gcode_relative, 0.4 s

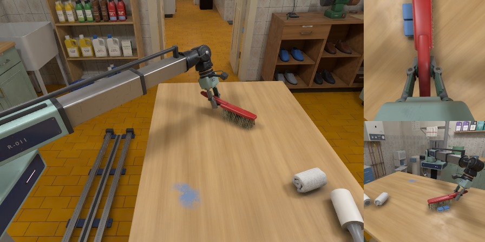R 794 529 45, 32 -28 -90, -67 -74 -1, 20. Base. Camera 660 -365 611, -2 80 -59, 100 1 -3

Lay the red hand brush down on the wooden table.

G91 G1 X-32.2 Y-35.3 Z3.3 A-0.2 B0.0 C0.0 S0.0
